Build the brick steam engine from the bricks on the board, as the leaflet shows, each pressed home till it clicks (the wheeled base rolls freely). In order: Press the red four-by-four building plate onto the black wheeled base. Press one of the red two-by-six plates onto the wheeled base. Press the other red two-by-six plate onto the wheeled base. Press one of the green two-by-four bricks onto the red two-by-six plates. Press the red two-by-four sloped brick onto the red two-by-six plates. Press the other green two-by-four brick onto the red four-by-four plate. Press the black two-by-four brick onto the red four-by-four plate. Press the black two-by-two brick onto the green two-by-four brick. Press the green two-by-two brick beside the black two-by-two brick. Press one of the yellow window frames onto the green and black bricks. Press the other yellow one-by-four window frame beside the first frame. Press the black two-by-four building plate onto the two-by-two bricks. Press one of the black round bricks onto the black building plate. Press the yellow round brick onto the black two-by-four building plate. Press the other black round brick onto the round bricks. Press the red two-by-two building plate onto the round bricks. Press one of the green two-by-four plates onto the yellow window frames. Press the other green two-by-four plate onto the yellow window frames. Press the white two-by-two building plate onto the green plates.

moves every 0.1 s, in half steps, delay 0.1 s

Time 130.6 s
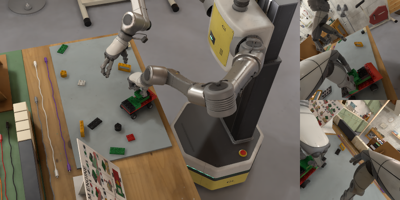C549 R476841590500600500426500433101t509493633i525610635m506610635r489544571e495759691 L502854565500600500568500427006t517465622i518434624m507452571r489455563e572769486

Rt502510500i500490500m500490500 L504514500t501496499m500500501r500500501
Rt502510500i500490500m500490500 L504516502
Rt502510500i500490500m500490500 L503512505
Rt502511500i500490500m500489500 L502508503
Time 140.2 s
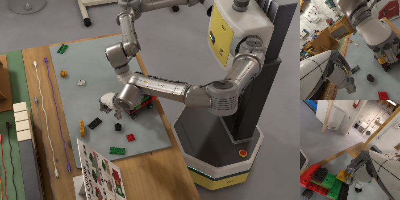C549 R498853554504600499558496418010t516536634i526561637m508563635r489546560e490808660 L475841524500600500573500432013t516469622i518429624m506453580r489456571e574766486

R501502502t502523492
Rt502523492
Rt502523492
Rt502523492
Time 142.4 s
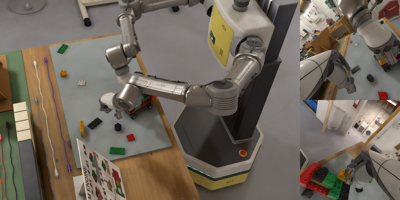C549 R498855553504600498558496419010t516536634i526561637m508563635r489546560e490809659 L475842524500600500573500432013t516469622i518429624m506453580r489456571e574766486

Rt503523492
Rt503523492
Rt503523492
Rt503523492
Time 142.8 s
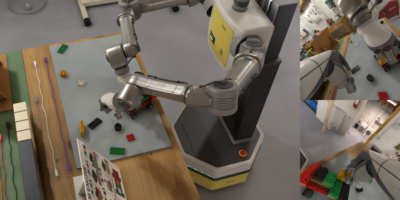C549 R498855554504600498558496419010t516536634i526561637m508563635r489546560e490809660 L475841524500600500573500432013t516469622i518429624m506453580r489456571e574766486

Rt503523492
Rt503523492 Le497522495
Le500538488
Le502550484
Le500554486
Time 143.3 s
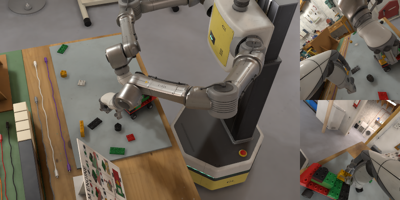C549 R498855554504600498558496418010t516536634i526561637m508563635r489546560e490809660 L475841524500600500573500432013t516469622i518429624m506453580r489456571e575769484

Le499560487
Le496552491
hold
L500498504
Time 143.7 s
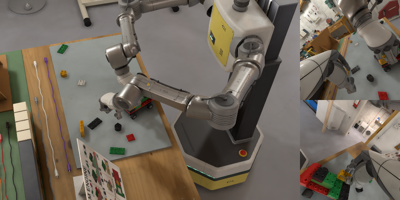C549 R498855554504600498558496418010t516536634i526561637m508563635r489546560e490809660 L475841524500600500573500432013t516469622i518429624m506453580r489456571e576780481

hold
hold
hold
hold
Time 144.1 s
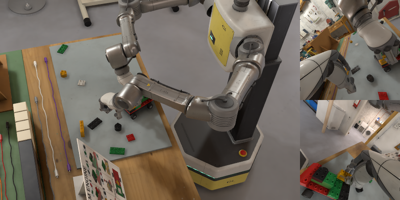C549 R498855554504600498558496418010t516536634i526561637m508563635r489546560e490809660 L475841524500600500573500432013t516469622i518429624m506453580r489456571e576781481

Lt499504504i500494505m500500506
Lt496517511i501480511m499495526
Lt494531512i504468511m498469548
Lt494534505i505469504m500443545
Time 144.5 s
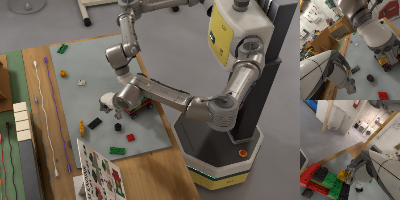C549 R498855554504600498558496418010t516536634i526561637m508563635r489546560e490809660 L475841524500600500573500432023t515475628i517419631m506453590r489456571e576780481

Li506482499m500448524
Lt498511497i505493498m502466505
Lm501485500
Li501499500m501493500
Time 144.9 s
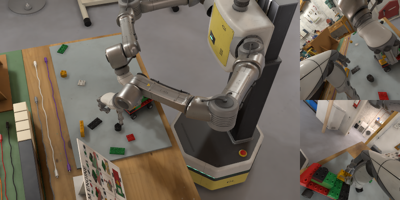C549 R498855554504600498558496418010t516536634i526561637m508563635r489546560e490809660 L475841524500600500573500432101t509509633i525389635m506394635r489456571e576780481

hold
hold
Rt502514496i498492497m499495498 Lt501494501i500505501m500503500
R501498502t500502500i500499500m500499500 L501496502t501491501i500509501m500507500
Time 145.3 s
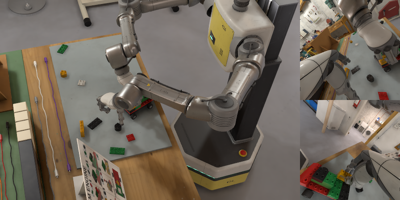C549 R498855554504600498558496418010t516536634i526561637m508563635r489546560e490809660 L475841524500600500573500432104t509510633i526388635m507388635r489456571e576780481

Rt500499500i500501500m500501500 Lt502489501i500510500m500510500
R500496504 L499498503500498500500t502489500i500510499m500510500
R500494504t500500499i500501500m500501500 L486508504500492500500t502489500i500509499m500510500
R501488502t500499500 L468518506500482500500t502490500i500510500m500510500
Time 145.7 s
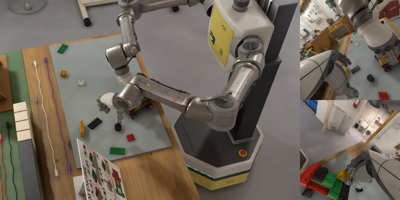C549 R498854554504600499558496418014t516534635i527563637m508565635r489546560e490809660 L475841524500600500574500433079t511496634i525402635m507399635r489456571e576780481

R500474504t499497500i499504500m500504500e498482497 L451528508500466500500t502490500i500510500m500511500
R496458512500502500500t499495500i499507499m500505500r500498504e495472508 L437534510498452501500t502490500i500511500m500511500
R484452539500514500500t500497500r500499506 L432538513498442501500t502490500i500510500m500511500
R471456569501526502500t500501500m499501500r500499506 L429538515499436503500t501491500i500510500m500511500
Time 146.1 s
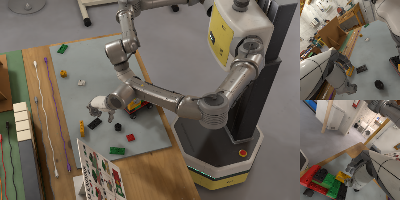C549 R497848555504600499556497417023t515530635i526568636m508569635r489545563e490805661 L463848525501600500589499455053t513483634i525415635m507413635r489456571e569782484

R456470595501540502500r500499506 L429538515498434504500t501492500i500505500m500506500
R450482606501550502500r500499505 L432538513498438504500t500498500i500504500m500505500
R447492610501556502500i500499500 L438536511499448503500t500498500i500503500m500504500
R449494609501558502500e515482619 L446534509498458501500i500501500m500502500
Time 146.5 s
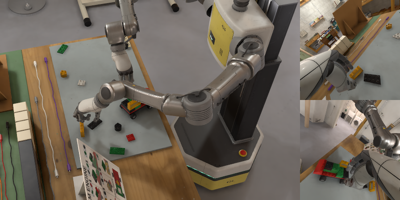C549 R487843575502600498527498404022t515531635i526570636m507569635r489544570e488801683 L448857527501600501600499499036t514475634i525423635m507423635r489456571e557788492

R451494605503554501500 L463528505497474502500t500493499i500503500m500503499r500500498
R455492600503550501500 L479522504498486504500t500499500i500501500m500501500r500501501
R461494587503540501500 L493512500t500498500i500501500m500502500r500501501
R469496570503528501500 L500504500t500502500i500499500m500499500
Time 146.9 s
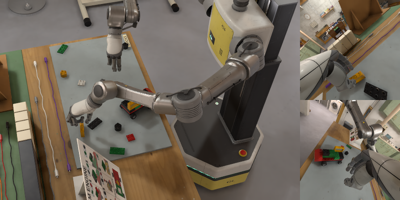C549 R476842597501600499489499401022t515531635i526569636m507569635r489544571e492797707 L441862528500600500599500516030t515472634i525426635m507426635r489457571e549795499

R477496548503516501500 Lt500501500m500499500
R486498533501508502500
R494498516501504502500
R499498506
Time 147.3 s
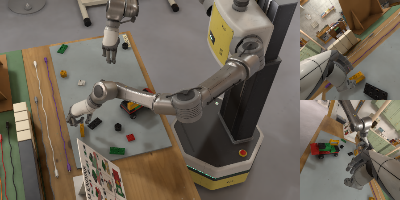C549 R471841607500600500477500403022t515531635i526569636m507569635r489544571e496796718 L441863528500600500599500516032t515473634i525425635m507425635r489457571e548795500

hold
hold
L502508499t500498500i500503500m500503500
L502520499t501496500i500504500m500504500
L502524499i500504500m500504500e491514508
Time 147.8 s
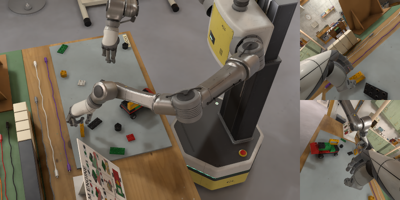C549 R471841607500600500477500403022t515531635i526569636m507569635r489544571e496796718 L441864528500600500599500517029t515472634i525426635m507427635r489457571e548797500

L501518502t500497500i500504500m500504500e489508509
L501510502500500500500t500497500i500504500m500504500
L503506501i500505500m500504500
Lt500497500i500505500m500504500
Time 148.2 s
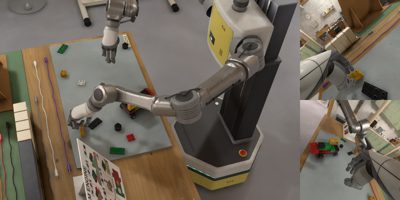C549 R471841607500600500477500403022t515531635i526569636m507569635r489544571e496796718 L440868528500600500599500516021t516468634i525431635m507431635r489457571e548797500

L503500501i500505500m500504500
Lt500497500i500505500m500504500
Lt500499500i500505500m500504500
Lt500498499i500502499m500501499
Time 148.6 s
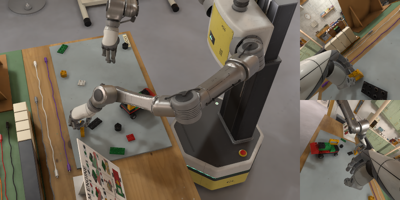C549 R471841607500600500477500403022t515531635i526569636m507569635r489544571e496796718 L440869528500600500599500516014t516466634i526437636m507436635r489457571e548798500

Lt501489497i499504498m500504498r500499498
Lt502480494i498507497m500507497r500500497
Lt502479493i498509496m500508496r500500497
Lt502480493i498511496m499510496r500500497
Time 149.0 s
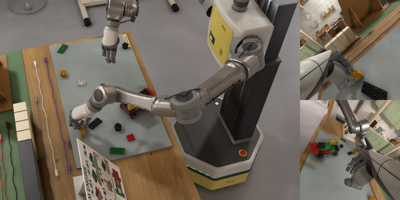C549 R471841607500600500477500403022t515531635i526569636m507569635r489544571e496796718 L440869528500600500599500516011t516464634i526438635m507437635r489456569e548798500

Lt502481493r500500497
Rt500499500i500502500 Lt502481494r500500497
Rt499491501i499513502m499492494 Lt502481493r500499497
Rt496476502i498528502m499480475 Lt502480493r500499497
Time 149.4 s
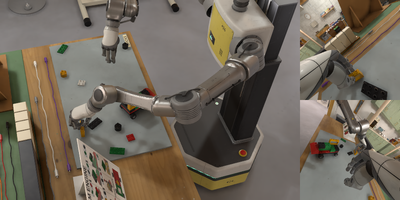C549 R471841607500600500477500403022t515531635i526570636m507569635r489544571e496796718 L440869528500600500599500516011t516464634i526438635m506437635r489457566e548798500

Rt495466499i495533499m500481459 Lt502480493r500499497
Rt495470497i491528496m501491459 Lt501480493r500499497
Rt497481496i493516496m501499475 Lt501480493
Rt499492498i496506498m500499489 Lt501480493r500499499
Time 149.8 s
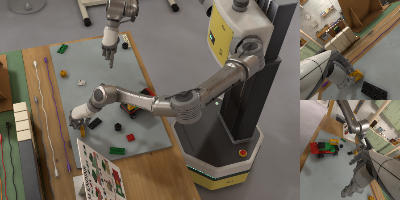C549 R471841607500600500477500403063t510498635i520606636m506548593r489544571e496796718 L440869528500600500599500516011t516464634i526438635m506437635r489455562e548798500

Rm500499495 Lt501480493r500498499
Rt500499500m500499497 Lt501480493
R505502511500502500500t501507501i500497501 L507488503t501480493
R508510528500504500500t502510501i500493501 L513472509500502500500t501480493
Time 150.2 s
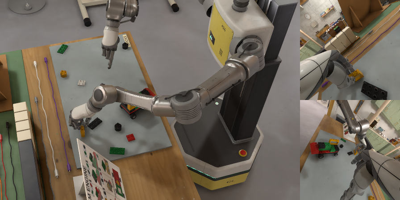C549 R471841607500600500477500403073t509490633i516610635m506547581r489544571e496796718 L440869528500600500599500516011t516464634i526438635m506437635r489453560e548798500

R512520552500508500500t502512500i500491500 L530458521500514500500t501480493
R517530577500516500500t502510500i500490499 L557454540500528500500t501480493
R521536596500522500500t502510497i500491498e550502582 L579458556500542500500t501480493
R523542606500526500500t502510493i500491495 L592460565500556500500t501480493
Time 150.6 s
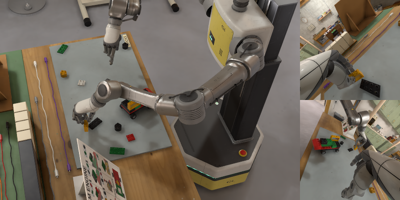C549 R473846617500600500471500404053t511504634i516599635m506547580r489544571e501797728 L447862532500600500600500506011t516464634i526438635m506437635r489453560e552793496

R526544610500530500500t503510490i500490492 L598462567501566497500t501480493
R525546612500532500500t502510491i500490490 L599464569501572497500t501480493e539454475
R524544611502532499500t502510495i500491493 L597464569501570497500t501480493e529448486
R523544606502530499500t500502498i500496497 L596466567502566496500t501480493
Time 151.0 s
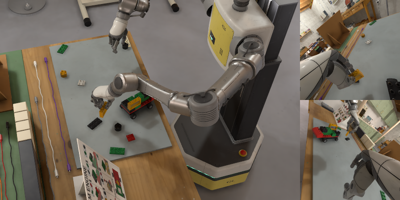C549 R478855641499600499451499413032t514517624i517585627m506547580r489544571e517797748 L466854547499600499592501462011t516464634i526438635m506437635r489453560e562785488

R519542595502524499500i501496500 L587472561502554496500t501480493
R513536580502516499500i500497500 L574478552503540498500t501480493
R509530558502510499500t500501500 L555488538502526499500t501480493
R509524537500506500500t501504501i500499500 L537502524501514497500t501480493
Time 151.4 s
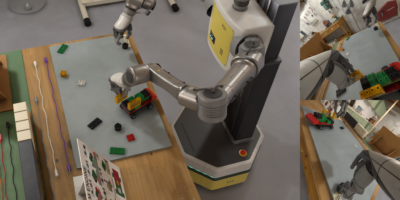C549 R481864661500600500436500423027t515519622i517579624m506547580r489544571e533793760 L484848560499600499571500429011t516464634i526438635m506437635r489453560e567778486

R509516518500504500500t501504500 L520508513501506497500t501480493
R506506506t500501500i500498500 Lt500480493
R503500501t500504499i501494498m500500498r500500499 Lt500480493
Rt500501500i500501500m501500500r500500501 L503498501502500499500t500480493
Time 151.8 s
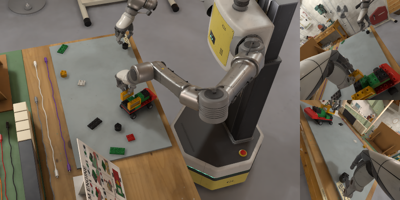C549 R483868667500600500434500425023t515523622i517577624m506547580r489544571e537792762 L489849563500600499566500425011t516464634i526438635m506437635r489453560e568778486

Ri500502500r500500501 Lt500480493
Rm500500501 Lt500480493
L503502501501502502500t500480493
L504508500t500480493
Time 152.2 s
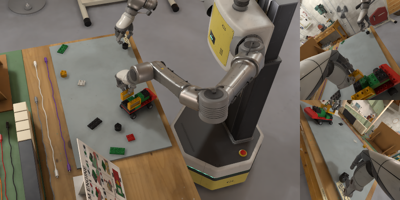C549 R483868667500600500434500425022t515524622i517577623m507547580r489544572e537792762 L489849564500600500566500425011t516464634i526438635m506437635r489453560e568778486

L504512500501502502500t500480493
L504516500501502502500t500480493
L504516500t500480493
L506510498t500480493
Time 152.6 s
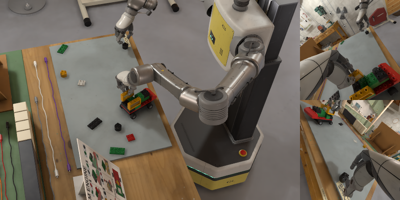C549 R483868667500600500434500425022t515524622i517577623m507547580r489544572e537792762 L489851564499600501564501424011t516464634i526438635m506437635r489453560e568780485

L504506500t500480493
L504504500t500480493
L502504499t500481493e497498502
L502502499t500481493
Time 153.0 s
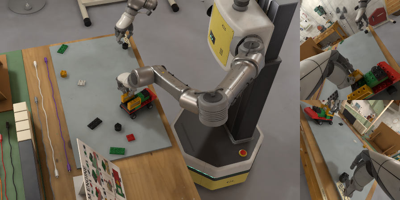C549 R483868667500600500434500425022t515524622i517577623m507547580r489544572e537792762 L490853564499600501564501423011t516464634i526438635m506437635r489453560e568781485

Lt500480493
L503500501t500480493
Lt500481493
Lt500481493
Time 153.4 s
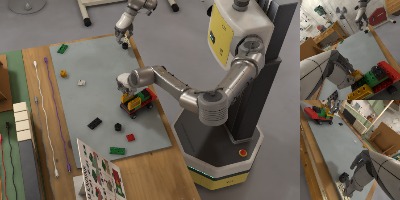C549 R483868667500600500434500425022t515524622i517577623m507547580r489544572e537792762 L490853564499600501564501424010t516464634i526438635m506437635r489453560e568781485

Lt499481493
L502504499t499481493
L502508499t499481493
L503512498t499481493
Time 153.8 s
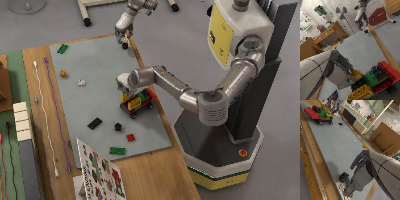C549 R483868667500600500434500425022t515524622i517577623m507547580r489544572e537792762 L490854564499600501564501423010t516464634i526438635m506437635r489453560e568781485

L503514498t499481493
L503516498t499481494i498510497
L503516498t499481494
Lt499480494m500509496
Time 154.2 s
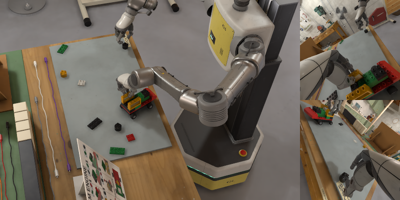C549 R483868667500600500434500425022t515524622i517577623m507547580r489544572e537792762 L490855564498600501564502423010t516464633i525438635m506438635r489453560e568782485

Lt499480493
Lt499480493
Lt499480493
Lt499480493m499508497
L503508498t499480493
L503502498t499480493
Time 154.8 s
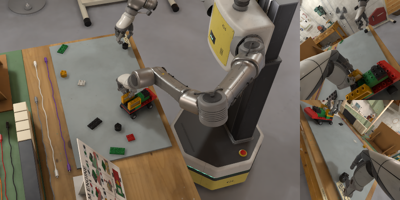C549 R483868667500600500434500425022t515524622i517577623m507547580r489544572e537792762 L490855564498600501564502423010t516465634i525438635m506438634r489453560e568782485

L503500498t499480493
L502500499t499480493
Lt499480493
Lt499480493
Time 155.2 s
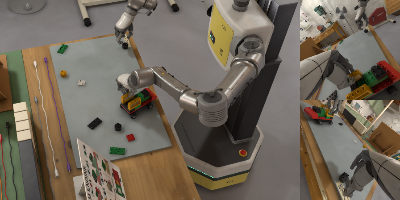C549 R483868667500600500434500425022t515524622i517577623m507547580r489544572e537792762 L490855564499600501564501423011t516465634i525438635m506438635r489453560e568782485

Lt499480493
Lt499490497i499505498m500504498
L503500498t500499500i500501500m500501500
L503498498t500501500i500499500m500499500
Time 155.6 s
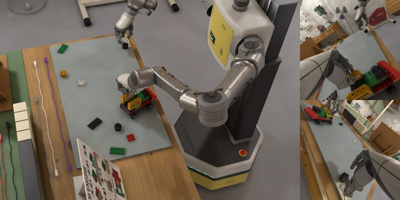C549 R483868667500600500434500425022t515524622i517577623m507547580r489544572e537792762 L490855564499600501564502423011t516465634i525438636m506438635r489453560e568782485

hold
L502496499t500500499i500499500m500499500
L502492499t500501500i500499500m500499500
L503482501t500503500i500496500m500496500
L503468501i500497500m500497500
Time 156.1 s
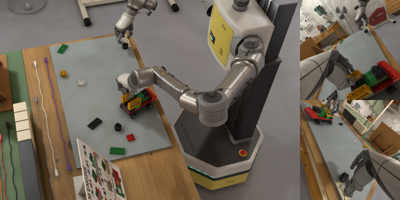C549 R483868667500600500434500425022t515524622i517577623m507547580r489544572e537792762 L490854563499600501564501424015t516467634i525436636m506436635r489453560e568781485

L503462501t500501500i500496500m500497500r500502503
L503464501i500497500m500498500r500501505
L502476499t500499500r500501506
L502488499r500501506
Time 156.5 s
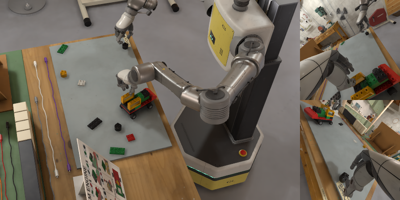C549 R483868667500600500434500425022t515524622i517577623m507547580r489544572e537792762 L490847564499600501564502424021t515469634i525431636m506432635r489454563e569777485

Lr500501505
Lr500502504
hold
Lt500501501i500498501
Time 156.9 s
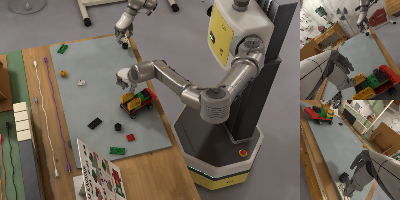C549 R483868667500600500434500425022t515524622i517577623m507547580r489544572e537792762 L490846563499600501564501424022t515468634i525430636m506431635r489456570e569777485

Lt498510502i499487502m500507496
Lt496524502i497473502m499520475
Lt495532500i494466499m500521458r500500501
Lt496529497i495472496m501511456
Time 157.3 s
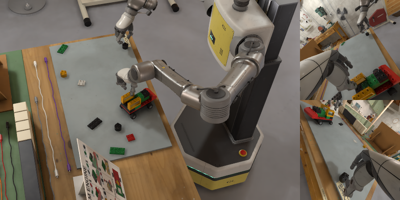C549 R483868667500600500434500425022t515524622i517577623m507547580r489544572e537792762 L490846564499600501564501424048t511491636i522402638m505452608r489457571e569777485

Lt497519497i494485496m501502477
Lm500501491
Lm500500495
Lm500499496
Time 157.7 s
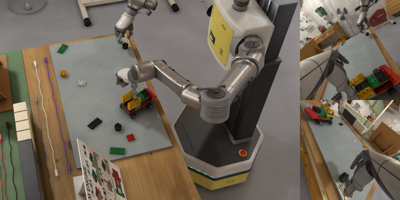C549 R483868667500600500434500425022t515524622i517577623m507547580r489544572e537792762 L490846564499600501564501424073t509510633i516388634m506454582r489457572e569777485

L493500493t501497501i500504501
L475504480498498501500t501494501i500508501
L451510465498494501500t502491501i500510501e482506509
L429514448500490500500t502490500i500510500e472510516
